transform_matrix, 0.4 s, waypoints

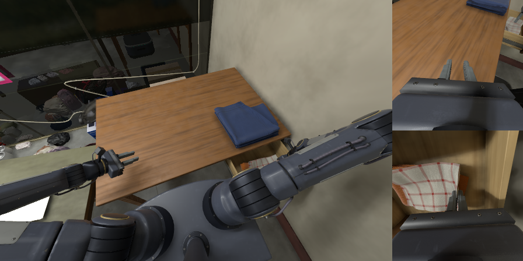R 160 -563 694, 0 10 -99, -4 -99 -10, 3. L 374 180 873, 36 -75 -56, -90 -43 0, 28. Base. Head -17 57. Camera 38 -21 1505, 51 -16 -84, -30 -96 0
right matrix: 0.999 -0.041 0.004 0.160 -0.041 -0.994 0.104 -0.563 0.000 -0.105 -0.995 0.694; gripper: 0.003
left matrix: 0.241 -0.903 0.356 0.374 -0.507 -0.430 -0.747 0.180 0.827 -0.001 -0.562 0.873; gripper: 0.028
base: 0.000 0.000 0.000
head: -0.300 1.001

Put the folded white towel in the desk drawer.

right matrix: 0.999 -0.042 0.005 0.160 -0.042 -0.994 0.104 -0.563 0.001 -0.104 -0.995 0.692; gripper: 0.000
left matrix: 0.241 -0.903 0.356 0.374 -0.506 -0.430 -0.747 0.180 0.828 0.000 -0.561 0.872
